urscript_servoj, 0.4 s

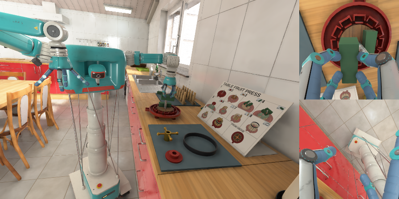R joints 102 74 -83 122 110 -84 -95, 373 -240 246, 1 1 -100, -95 31 0, 62, tips 0 -38 123, 95 0 110, 0 38 123, -95 0 110. L joints 76 67 -69 98 -85 95 -126, 461 326 162, -9 7 -99, -99 -13 8, 38, tips 0 26 123, 26 0 122, 0 -26 122, -27 0 122. Torso joints 531. Base. Camera 1059 -322 416, -73 60 -32, 62 78 8
servoj([1.7716, 1.2874, -1.4541, 2.1249, 1.9240, -1.4610, -1.6512]) # right
rq_move(130) # right
set_thumb([0.000, -0.038, 0.123]) # right
set_index([0.095, 0.000, 0.110]) # right
set_middle([0.000, 0.038, 0.123]) # right
set_ring([-0.095, 0.000, 0.110]) # right
servoj([1.3202, 1.1668, -1.1974, 1.7090, -1.4884, 1.6535, -2.1914]) # left
rq_move(177) # left
set_thumb([0.000, 0.026, 0.123]) # left
set_index([0.026, 0.000, 0.122]) # left
set_middle([0.000, -0.026, 0.122]) # left
set_ring([-0.027, 0.000, 0.122]) # left
set_torso([0.531])
set_base([0.000, 0.000, 0.0000])

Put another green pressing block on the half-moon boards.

servoj([1.7725, 1.2873, -1.4537, 2.1248, 1.9249, -1.4619, -1.6509]) # right
rq_move(129) # right
set_thumb([0.000, -0.037, 0.123]) # right
set_index([0.096, 0.000, 0.109]) # right
set_ring([-0.097, 0.000, 0.108]) # right
servoj([1.2510, 1.1379, -1.2723, 1.7050, -1.5583, 1.5336, -2.1892]) # left
rq_move(207) # left
set_thumb([0.000, 0.009, 0.115]) # left
set_index([0.003, 0.002, 0.112]) # left
set_middle([0.001, -0.004, 0.112]) # left
set_ring([-0.006, 0.002, 0.113]) # left
set_base([0.000, 0.000, -0.0006])
